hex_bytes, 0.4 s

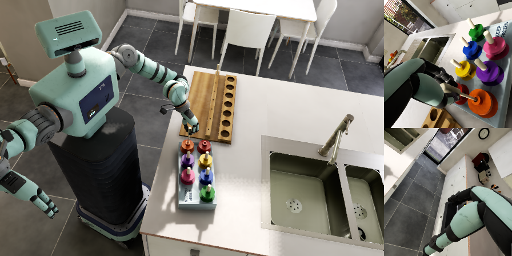R -318 657 289, 0 100 0, 89 0 -46, 81, tips 13 -10 103, 18 89 104, 3 90 105. L 63 974 777, 0 100 0, -84 0 54, 6, tips 13 -29 104, 20 -47 105, 5 -46 105. Base. Camera 1160, 6 77 63, 100 -8 0

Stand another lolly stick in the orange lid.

8008008008008008000008008008008008008008008008008047FF82F800800800FFF8057E87F47FD80D7FD8088107FE800800800
